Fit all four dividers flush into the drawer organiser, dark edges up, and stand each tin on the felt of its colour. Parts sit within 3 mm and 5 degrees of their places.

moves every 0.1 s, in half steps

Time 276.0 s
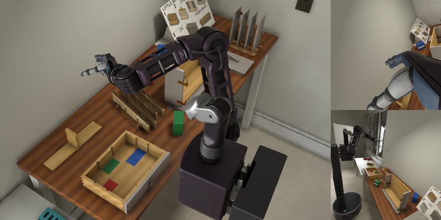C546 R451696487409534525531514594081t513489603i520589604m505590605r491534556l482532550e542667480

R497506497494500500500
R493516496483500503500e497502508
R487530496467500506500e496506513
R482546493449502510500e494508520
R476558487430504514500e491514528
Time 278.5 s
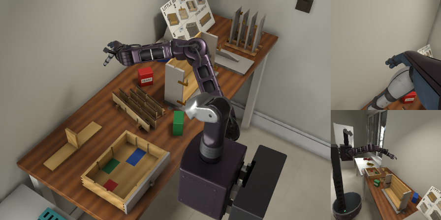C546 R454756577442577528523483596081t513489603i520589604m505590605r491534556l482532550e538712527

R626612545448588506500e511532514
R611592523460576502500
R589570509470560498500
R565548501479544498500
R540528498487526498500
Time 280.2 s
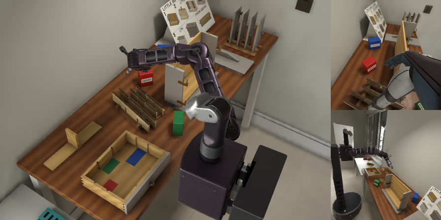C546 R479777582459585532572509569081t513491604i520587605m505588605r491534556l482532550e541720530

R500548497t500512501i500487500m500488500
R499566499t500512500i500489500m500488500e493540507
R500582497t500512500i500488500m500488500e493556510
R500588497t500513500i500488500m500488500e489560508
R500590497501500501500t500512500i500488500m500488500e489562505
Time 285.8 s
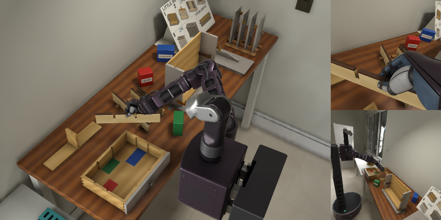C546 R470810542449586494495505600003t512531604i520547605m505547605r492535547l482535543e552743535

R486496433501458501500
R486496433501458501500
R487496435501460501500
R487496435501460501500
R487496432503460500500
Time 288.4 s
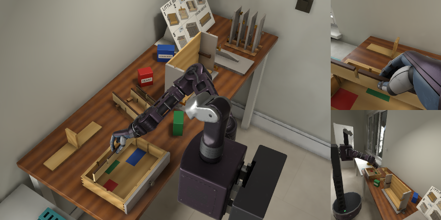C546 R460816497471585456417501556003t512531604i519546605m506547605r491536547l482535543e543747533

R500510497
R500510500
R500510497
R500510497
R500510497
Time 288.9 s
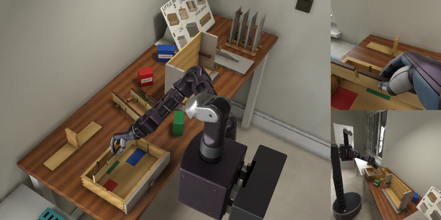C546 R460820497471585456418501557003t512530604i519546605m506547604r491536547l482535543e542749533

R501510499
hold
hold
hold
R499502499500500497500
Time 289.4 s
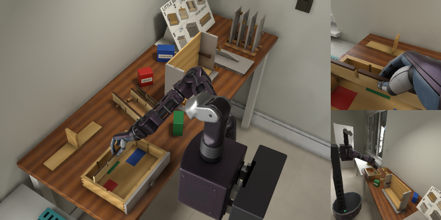C546 R460821497471585456418501557003t512530604i519546605m506547604r491536547l482535543e542750533

R499508499499500496500
R499524499499500496500t503515495i499493497
R500540497
R500550497
R501548499
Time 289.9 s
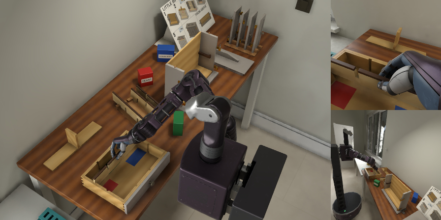C546 R460828497473585456418504557003t513531604i520546605m506547605r491536547l482535543e540754532

R500536497
R499522496e493514496
Re493502498
R501502499
R501502499
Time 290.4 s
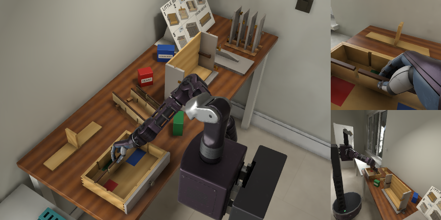C546 R460834497473585456418503557003t513531604i520546605m506547604r491536547l482535543e539757531

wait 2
Rt501507498i499496499m499497499
Rt500501500i500499500m500499500
Rt500498500i500502500m500502500
Rt500496500i500504500m501504500
Rt500495500i500506500m500506500r500500501l500500501
Ri500506500r501497503l501498502
Rm499503500r500499504l501498504
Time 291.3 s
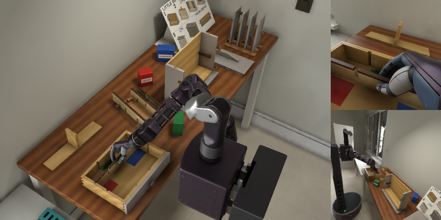C546 R460834497473585456418504557015t513525605i520552605m506553605r491535548l482535543e539758531

Rr500498504l500499503
Rr500500505l500500502
R500498497l500501503
R500496497r500500504
R500494497r500500502l500500502
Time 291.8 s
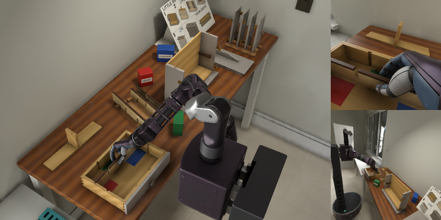C546 R460834497473585456418504557017t513524605i520554605m506554605r492534554l482534548e539757531

R501486499
R501476499
R503462509500504500500l500500501
R508448523501514499500
R516448543501526499500
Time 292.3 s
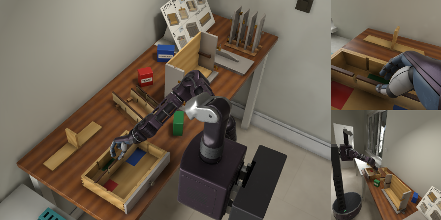C546 R461827499471586457420504560017t513524605i520554605m505554605r492534555l482533550e542753532

R523464558504534499500l501499501e538474511
R528482570504538499500
R527492571503540497500
R525496573503542497500
R525498573503542497500
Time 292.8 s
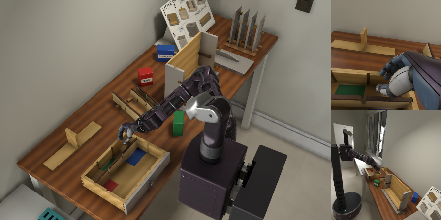C546 R467821517461587470444503583017t513524605i520554605m505554605r492534555l482533550e551749534

R527500571503542497500e521498502
R527500571503542497500e516494502
R525498573503542497500e508496500
R525500573503540497500e508498500
R524500571501540496500e506500500
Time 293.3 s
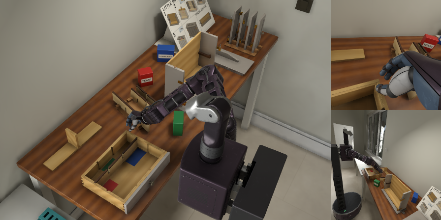C546 R473822536455588487477502597017t513524605i520554605m505554605r492534555l482533550e554749534

R525498573501542496500e503500500
R524498571501542496500e497500500
R525500573501542496500e494498500
R524498571501540496500e489498500
R524498571501542496500e486498500
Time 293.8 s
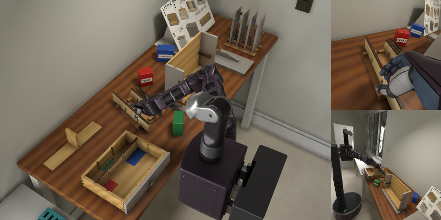C546 R479822553456590502509502600017t513524605i520554605m505554605r492534555l482533550e554748534

R524498571501542496500
R524498571501542496500
R524498574501542496500
R525498573501540496500
R524500571499540496500
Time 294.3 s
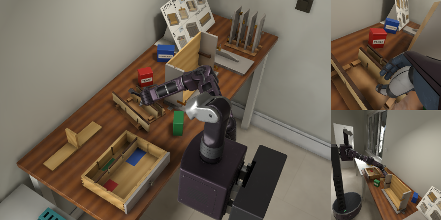C546 R486822575464591519547501588017t513524605i520554605m505554605r492534555l482533550e549749534

R524502571499540496500e458508494
R521504571500540497500e449512491
R520510567500538497500
R517518550500530497500
R512522533500520497500
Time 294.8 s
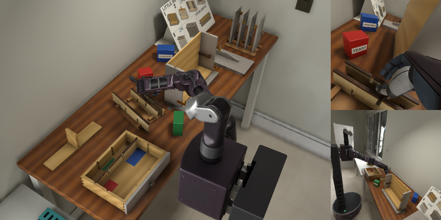C546 R491824591473593527571501570017t513524605i520554605m505554605r492534555l482533550e537754531

R505516514501510499500
R503508503
hold
R503498497
hold
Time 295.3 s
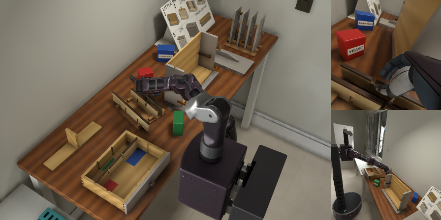C546 R492827594476593529576500565017t513524605i520554605m505554605r492534555l482533550e534756530

hold
R500504497
R500514497
R503526497
R503532497
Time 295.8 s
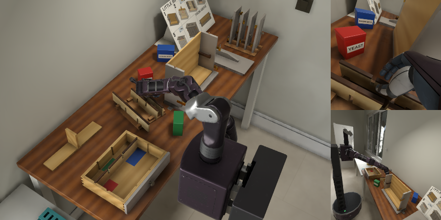C546 R492830594476593529576500565017t513524605i520554605m505554605r492534555l482533550e533758529

R503530497
R501520496
R503510497
hold
hold
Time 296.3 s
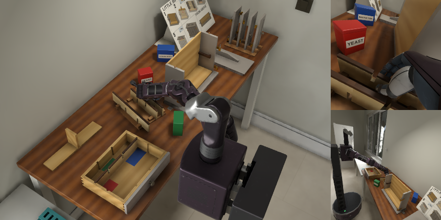C546 R493835595476593529576500565017t513524605i520554605m505554605r492534555l482533550e531762527

hold
Rt500506500i500496501m500496501
hold
Rt500506500i500495500m500496500
Rt500506500i500493500m500494500
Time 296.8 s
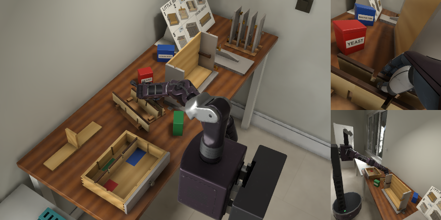C546 R493835594476593529576500565008t513530605i520550606m506550605r492534555l482533550e531762527

Rt500506500i500493500m500494500
Rt500501500m500497500
Rt500508497i499497498m499498498l500500499
Rt501514495i498495497m499496497r500500498l500500498
Rt502519492i498494496m499495496
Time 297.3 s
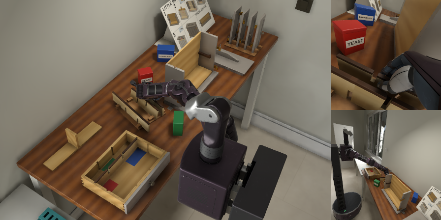C546 R493835595476593529576500565004t513531605i520547606m505548605r492534555l482533549e531762527

Rt502517493m500494496r500500497l501500498
R500490497t502517494i498491497m500492497l501500498
R500478497m500492497r500500498
R501454499r500500498l500500498
R503430497
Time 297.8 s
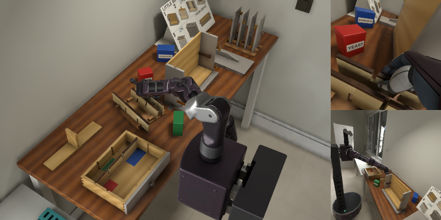C546 R493831595476593529576500565003t513532605i520548606m506548606r492534552l483533547e533759528

R502414490500494500500m499492496r500500498l500500498e542440526
R498416480500484500500e550438524
R494432467500474500500r500500498l500501498
R491456456500466500500
R490476452500460500500
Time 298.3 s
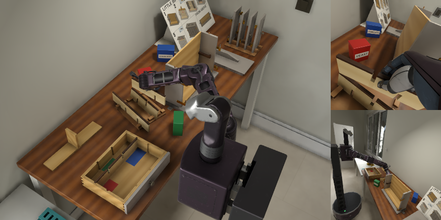C546 R491813588471593524562499579003t513532605i520547606m505548605r492533549l482534544e545747534

R488488450499458501500r500501499l500501499
R488494450499458501500
R488496450500460500500
R488496450500458500500
R488498450500458500500r499501499l500501499
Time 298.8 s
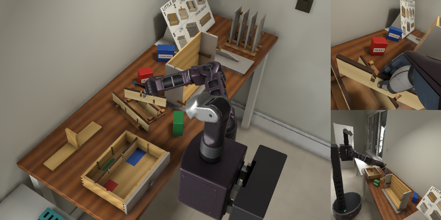C546 R488812576464593511530500596003t513532605i520547606m505548605r492534548l482534543e557745535

R488498450500458500500
R488498450500460500500
R487498452500458500500
R487498452499458501500e524492499
R487496452499458501500
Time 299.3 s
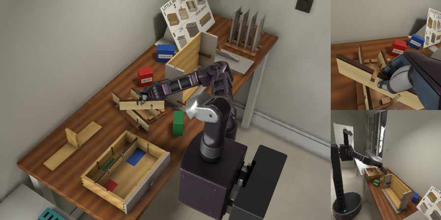C546 R485812565462593500497499600003t513532605i520547606m505548605r491535547l482535543e564744534

R485496450500460500500
R488498450500460500500
R488498450500458500500
R487498452500458500500
R485496450500458500500
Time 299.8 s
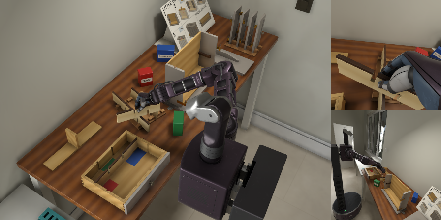C546 R482812552465593486462499593003t513532605i520547606m505548605r491535547l482535543e568743534

R485498450500460500500
R485498450500460500500
R485498450500458500500
R485496450500458500500
R487496452500458500500e489488503
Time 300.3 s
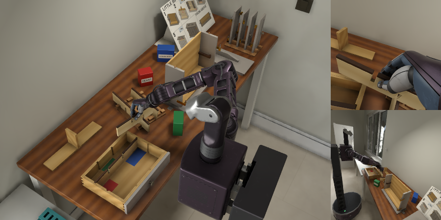C546 R478811539473593474430499571003t513532605i520547606m505548605r491535547l482535543e568743534

R485498450500458500500e486490503
R484498452500458500500e483494503
R485500450499460499500e483500503
R485496450500460500500e480498502
R484496449500458500500e477496502
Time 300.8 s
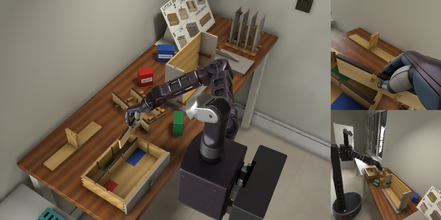C546 R475811527484593466409500542003t513532605i520547606m505548605r491535547l482535543e564741535

R484496449500458500500e476502501
R485498447500458500500
R485498447500458500500
R485498447500458500500
R485498447500458500500
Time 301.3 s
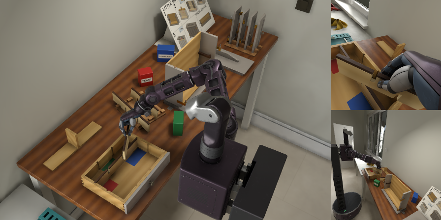C546 R471811515497593463400500508003t513532605i520547606m505548605r491535547l482535543e557742535

R485498447500458500500
R485498447500458500500
R485498447500458500500
R485498447500458500500
R484498449500458500500
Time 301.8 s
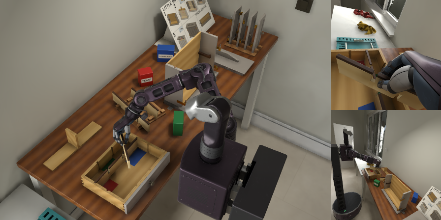C546 R468811502511593464404500472003t513532605i520547606m505548605r491535547l482535543e547746534

R485498447500458500500
R485496447500458500500
R487498449500460500500e449506488
R485498447501458501500
R485500447501458501500
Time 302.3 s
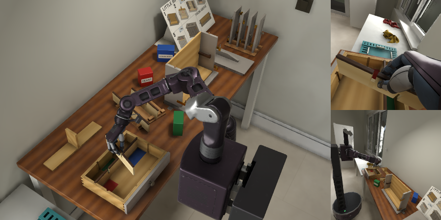C546 R465811491522593469418500442003t513532605i520547606m505548605r491535547l482535543e535749531

R485502447500458500500
R487506449500462500500
R488510450500464500500
R491516462500470500500
R493520473500480500500
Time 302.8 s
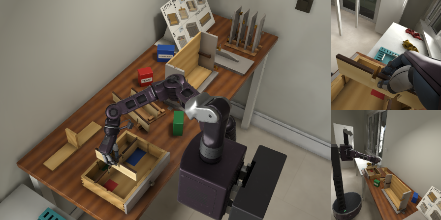C546 R462813480530593478441500419003t513532605i520547606m505548605r491535547l482535543e522753525

R497518486500490500500t503516494i498490496r500501499
hold
R501502496
hold
hold
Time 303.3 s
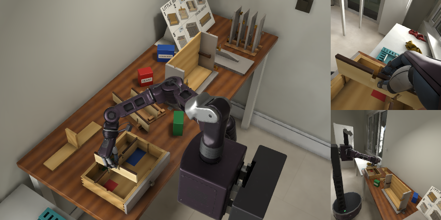C546 R462815478531593479445499417003t513532605i521547606m505548605r491536547l482535542e519755524

R500504497500502500500
R499508499499504501500
R500512500
R501512499497504503500e504506501
R500510497e500502500
